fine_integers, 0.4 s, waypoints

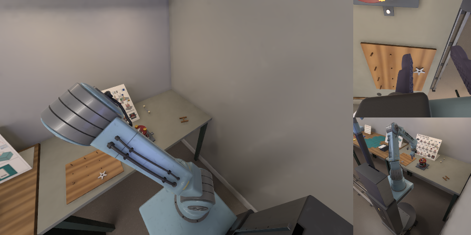R 495 130 954, 0 0 -100, -96 -27 0, 50. Base. Camera 5 135 1512, 57 -44 -70, -61 -79 0
49476,12958,95407,-25073,18924,-80,5050,0,0,0

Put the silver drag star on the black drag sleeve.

47634,26238,91261,-28697,12847,-18,5050,-2,25,-1
